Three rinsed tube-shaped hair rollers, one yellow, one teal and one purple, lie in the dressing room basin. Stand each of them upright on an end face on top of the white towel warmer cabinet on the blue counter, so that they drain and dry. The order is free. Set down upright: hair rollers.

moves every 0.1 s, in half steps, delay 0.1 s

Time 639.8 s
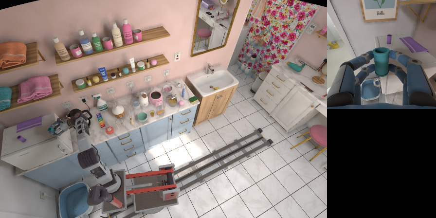C553 R279792418409530473471500596028t519478646i518522646m482522646r482478646e379762352

Ri499484495m499484495r499516495
R486502501i499484495m499484495r499516495
R458504504499502504500i499484495m499484495r499516495
R430510507498506509500i499484495m499484495r499516495
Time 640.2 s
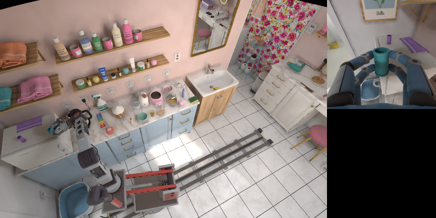C553 R275792419408529473472500596028t519478646i518522646m482522646r482478646e377763353

R411512507498506509500i499484495m499484495r499516494
R403516508498506509500i499484495m499484495r499516494
R399520510498508512500i499484495m499484495r499516494
R399522510498508512500i499484495m498484495r499516495
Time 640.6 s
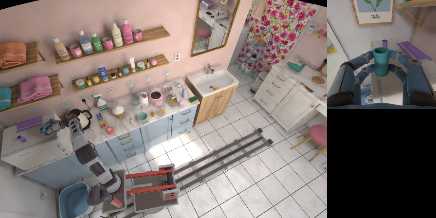C553 R255795421405522477476500597028t519478646i518522646m482522646r482478646e370764361

R400528508498508512500i498484495m498484495r498516495
R407532506498506509500i498484495m498484495r498516495
R418536505498506509500i498484495m498484495r498516495
R434538505499506507500i498484495m498484495r498516494
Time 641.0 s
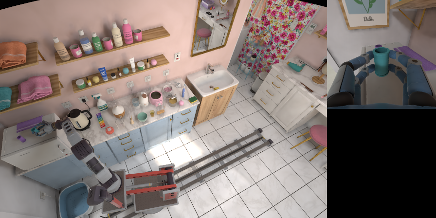C553 R235801422403516480480500598028t519478646i518522646m482522646r482478646e360767369

R451540503501504506500i498484495m498484495r498516494
R467536502i498484495m498484495r498516494
R479532501500502503500i498484495m498484495r498516495
R490522500i498484495m498484495r498516495
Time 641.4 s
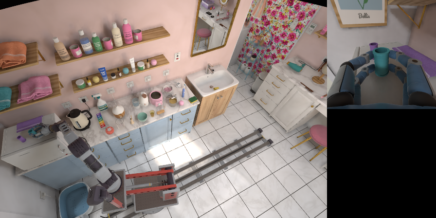C553 R227809423402513482482499598028t519478646i518522646m482522646r482478646e353769373

Ri498484495m498484495r498516495
Ri498484495m498484495r498516495
Ri498484495m498484495r498516494
Ri498484495m498484495r498516494
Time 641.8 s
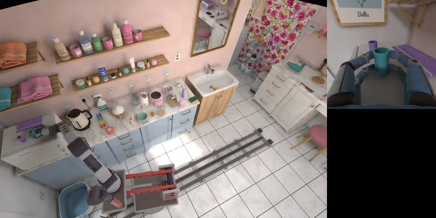C553 R227810423402513483482499598028t519478646i518522646m482522646r482478646e353769373

R500502500i498484495m498484495r498516494
R500508500i498484495m498484495r498516495
R500512500i498484495m498484495r498516495
R500512500i498484495m498484495r498516495
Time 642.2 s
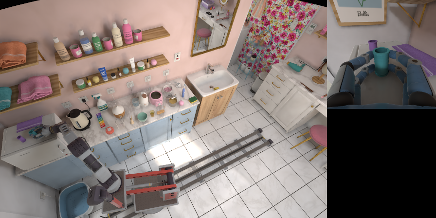C553 R227812423402513483482499598028t519478646i518522646m482522646r482478646e353770373

R500510500i498484495m498484495r498516495
R500512500i498484495m498484495r498516494
R500500500i498484495m498484495r498516494
Ri498484494m498484494r498516494
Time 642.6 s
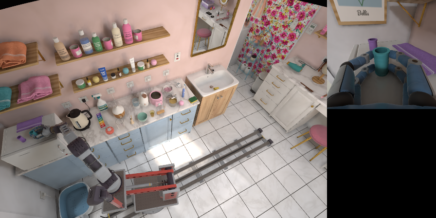C553 R227813423402512483482499598028t519478646i518522646m482522646r482478646e352770374

Ri498484494m498484494r498516494
Ri498484495m498484495r498516495
Ri498485495m498484495r498516494
Ri498485495m498484495r498516494
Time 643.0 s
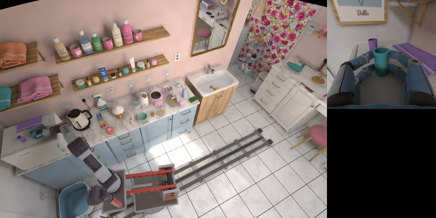C553 R227812423402512483482499598028t519478646i518522646m482522646r482478646e352770374

Rt500506498i499491497m499491497r499509497
Rt500501500i500499500m500499500r500501500
Rt500499500i500501500m500501500r500499500
hold
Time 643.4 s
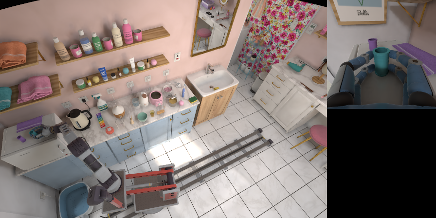C553 R227812423402512483482499598030t519477647i518523646m482524647r482477646e352770374

Rt500499500
Rt500499500i500501500m500501500r500499500
Rt500496500i500504500m500504500r500496500
Rt500492500i500509500m500508500r500491500
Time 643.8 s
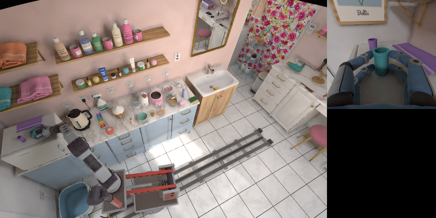C553 R227813423402513483482499598034t519475647i518525646m482525647r482475646e352770374

Rt500490500i500511500m500511500r500489500
Rt500491500i500510500m500510500r500490500
Ri500506500m500506500
hold
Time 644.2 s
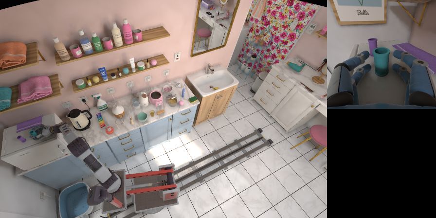C553 R227813423402513483482499598056t519464647i518536647m482536647r482464647e352770374

hold
hold
R512496502
R535492508500500497500
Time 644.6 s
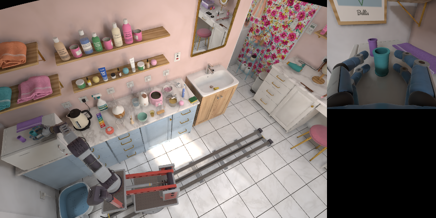C553 R228812423402513483482499598058t519463647i518537646m482537647r482463647e353769373

R562484513499502494500
R583474519500506490500
R594462521503508484500
R597456523504510477500
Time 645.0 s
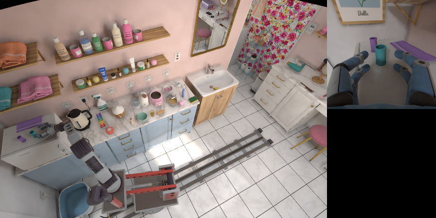C553 R244807426403520486486499599058t519463647i518537646m482537647r482463647e364766367

R597450523503512474500
R596444525503514471500
R592442524503514468500
R588440526501516464500
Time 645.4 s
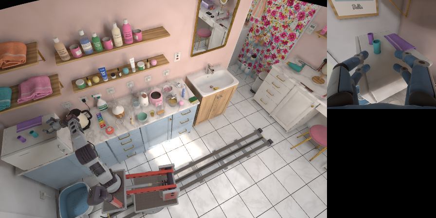C553 R264797432408539496495499600058t519463647i518537646m482537647r482463647e375763356

R580442525501516464500
R572446523500514469500
R560454518499512473500
R547460515499512476500
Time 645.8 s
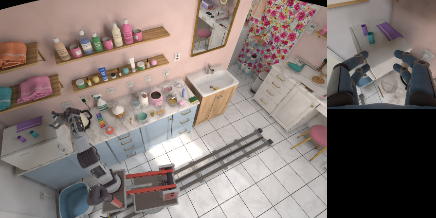C553 R281786437419559505506499600058t519463647i518537646m482537647r482463647e378762352

R532472511500508482500
R516488506
hold
hold
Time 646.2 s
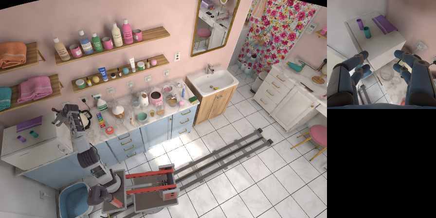C553 R285783438424565508509499600058t519463647i518537646m482537647r482463647e378763353

hold
hold
B499499499
B497499496
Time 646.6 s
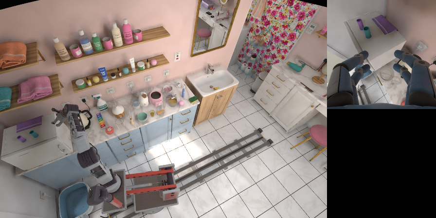C553 R285783438424565508509499600058t519463647i518537646m482537647r482463647e378763353

B493498491
B488497486
B484495480
B480493475
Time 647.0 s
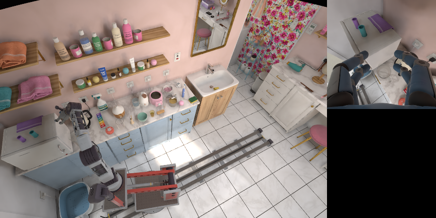C553 R293782447425565511513499599058t519463647i518537646m482537647r482463647e382763358

B475492470
B471491466
B467488462
B464485457
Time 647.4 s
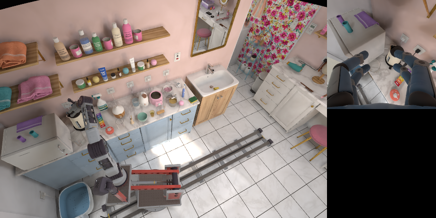C553 R313783468426565518523499597058t519463647i518537646m482537647r482463647e393763371

B460482453
B456479449
B452476446
B450472442
